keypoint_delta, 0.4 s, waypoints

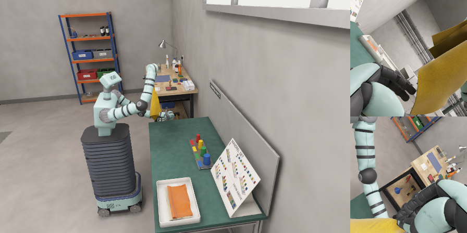R -214 639 1825, 9 100 2, -24 0 97, 0, tips 14 38 102, 19 44 105, 3 45 105. L -207 961 1889, -88 -26 -40, -42 0 91, 32, tips 13 -17 104, 18 -62 105, 3 -62 105. Base. Camera 1131, -2 45 89, 100 4 0

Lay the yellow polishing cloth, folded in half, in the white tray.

R500500500t500509496i499491496m501495498 L488498490497496513497497503t500501500i500501500m500499500 B500500500
